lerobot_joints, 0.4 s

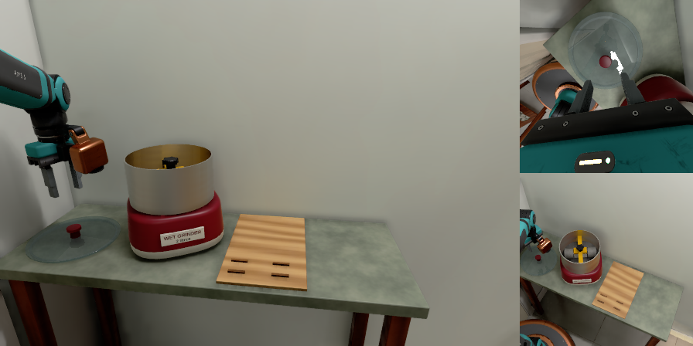R joints -32 -9 115 -1 75 131, 476 255 149, 0 -1 -100, 99 -16 0, 51. Camera -68 -393 460, 90 26 -35, 28 -96 1
{"j1.pos": -31.8, "j2.pos": -9.5, "j3.pos": 114.7, "j4.pos": -0.6, "j5.pos": 75.3, "j6.pos": 131.2, "grip.pos": 46}

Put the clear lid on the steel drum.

{"j1.pos": -32.1, "j2.pos": -8.0, "j3.pos": 120.7, "j4.pos": -0.3, "j5.pos": 67.1, "j6.pos": 130.7, "grip.pos": 46}
